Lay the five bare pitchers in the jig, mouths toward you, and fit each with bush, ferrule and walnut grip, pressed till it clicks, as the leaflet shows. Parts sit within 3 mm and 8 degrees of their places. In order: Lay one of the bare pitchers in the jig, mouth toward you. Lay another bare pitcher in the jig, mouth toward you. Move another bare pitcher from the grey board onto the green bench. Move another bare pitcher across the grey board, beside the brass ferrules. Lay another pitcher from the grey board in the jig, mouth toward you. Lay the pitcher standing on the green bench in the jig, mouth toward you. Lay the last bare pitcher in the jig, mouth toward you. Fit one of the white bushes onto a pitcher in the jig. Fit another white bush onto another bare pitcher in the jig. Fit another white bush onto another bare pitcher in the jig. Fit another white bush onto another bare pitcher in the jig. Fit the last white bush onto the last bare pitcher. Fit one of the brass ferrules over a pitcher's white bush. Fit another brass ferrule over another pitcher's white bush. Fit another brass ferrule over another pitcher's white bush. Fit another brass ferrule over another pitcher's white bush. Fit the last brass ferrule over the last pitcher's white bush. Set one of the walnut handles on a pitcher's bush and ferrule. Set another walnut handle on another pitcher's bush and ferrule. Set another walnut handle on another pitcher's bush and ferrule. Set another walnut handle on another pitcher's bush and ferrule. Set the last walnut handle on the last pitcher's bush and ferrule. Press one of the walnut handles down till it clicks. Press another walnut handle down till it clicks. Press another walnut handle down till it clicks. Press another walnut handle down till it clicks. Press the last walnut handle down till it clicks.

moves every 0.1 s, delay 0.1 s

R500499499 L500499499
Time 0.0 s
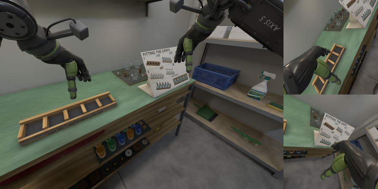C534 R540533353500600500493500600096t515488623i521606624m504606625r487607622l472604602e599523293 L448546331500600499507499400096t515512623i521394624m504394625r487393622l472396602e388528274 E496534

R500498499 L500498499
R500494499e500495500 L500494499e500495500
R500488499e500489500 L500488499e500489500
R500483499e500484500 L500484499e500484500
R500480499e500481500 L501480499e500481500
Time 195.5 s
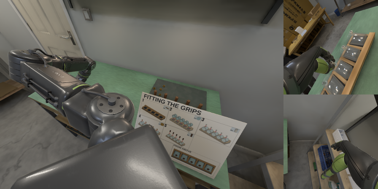C546 R631529238500600500591500542096t515488623i521606624m504606625r487607622l472604602e597519161 L397626374494600497583507555002t514462625i525444626m506446625r490457556l478458551e416545322 E566546

L501503500
L501504500
L501504499
L500503499
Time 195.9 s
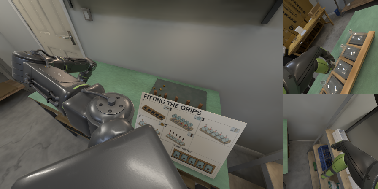C546 R631529238500600500591500542096t515488623i521606624m504606625r487607622l472604602e597519161 L397628374494600497583507555002t514462625i525444626m506446625r490457556l478458551e416546323 E566546

L500501499
L501501499
hold
hold
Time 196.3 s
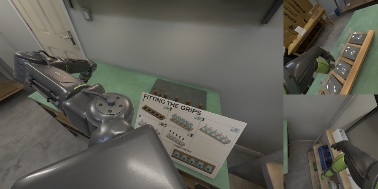C546 R631529238500600500591500542096t515488623i521606624m504606625r487607622l472604602e597518161 L397629374494600497583507555002t514462625i525444626m506446625r490457556l478458551e416547323 E566546

Lt502493498i498507498
Lt501497499i499503499
Lt500501500i500499500m500499500
Lt500503500i500497500m500497500
Lt500505500i500495500m500495500
Lt501511499i500490499m500487500r500502504l500501502
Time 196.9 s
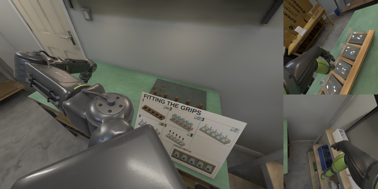C546 R631529238500600500591500542096t515488623i521606624m504606625r487607622l472604602e597518161 L397630374494600497583507555008t514465625i525440626m506444625r490457556l478458551e416547323 E566546

Lt501508500i499492499r500501503l501502505
Li499496500m500493500r500502507l500501504
Lm500499500
Lr500500504l500500502
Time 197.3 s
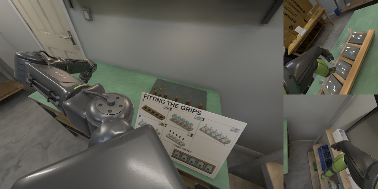C546 R631529238500600500591500542096t515488623i521606624m504606625r487607622l472604602e597518161 L397630374494600497583507555025t515473625i524433626m506433625r490459562l478460556e416547323 E566546

Lr500500502
Lr500500502
Ll500500502
Lr500500502
L500490499
L501480499l501500501
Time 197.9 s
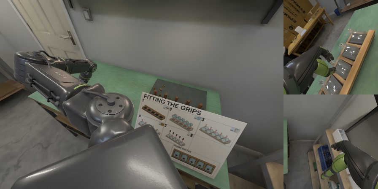C546 R631529238500600500591500542096t515488623i521606624m504606625r487607622l472604602e597518161 L397629374494600497583507555025t515473625i524434626m506434625r490459566l478460558e416546323 E566546

L504472500501503498500
L509470502502507495500l501501501
L516479505503513491500
L524492508504519487500
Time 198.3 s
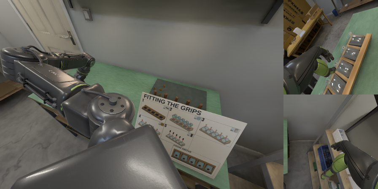C546 R632529238500600500591500542096t515488623i521606624m504606625r487607622l472604602e597519161 L400618375499600499588501548025t515473625i524434626m506434625r490459566l479461560e414541317 E566546

L528499509504522485500e492505485
L528500509505523485500e492507485
L528499509505523486500e493507486
L529499509505524487500e494508488
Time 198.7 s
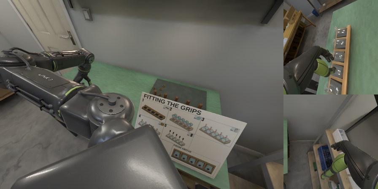C546 R631529238500600500591500542096t515488623i521606624m504606625r487607622l472604602e597518161 L413618380521598502596479516025t515473625i524434626m506434625r490459567l479461560e411543311 E566546

L530500508505525489500e495509490
L530500507505526492500e496509492
L530500506505526494500
L530500506506526495500
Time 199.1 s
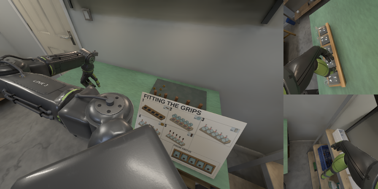C546 R631529238500600500591500542096t515488623i521606624m504606625r487607622l472604602e597518161 L426618383535593497591465477025t515473625i524434626m506434625r490459567l479461560e409547308 E566546

L530500506506527496500
L530500505505527496500
L531499504505526497500
L531499503505526499500
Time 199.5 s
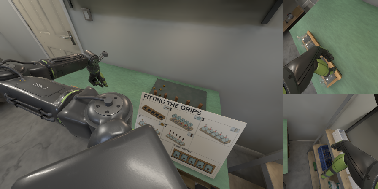C546 R631529238500600500591500542096t515488623i521606624m504606625r487607622l472604602e597518161 L439619386538592488571463441025t515473625i524434626m506434625r490459567l479461560e409549308 E566546

L531500503506527501500e501506504
L531500502506527502500e503507508
L531500502505527502500e503505509
L531499502505527502500e503503509
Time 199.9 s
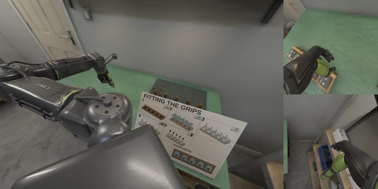C546 R631529238500600500591500542096t515488623i521606624m504606625r487607622l472604602e597518161 L453619387530594481541469414025t515473625i524434626m506434625r490459567l479461560e410551311 E566546

L531500501505527503500e505502512
L531500500505527503500e505502512
L531499500505526504500e507501515
L531500499505526505500e507500515
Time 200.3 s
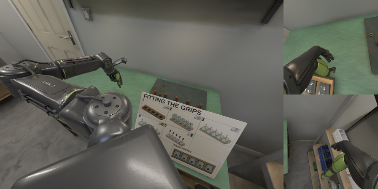C546 R631529238500600500591500542096t515488623i521606624m504606625r487607622l472604602e597518161 L466620388517596478503477403025t515473625i524434626m506434625r490459567l479461560e412552317 E566546

L531501498504527505500e508500516
L531500498504527505500e510500518
L531500498504527504500e510500517
L531500497504527504500e512501519
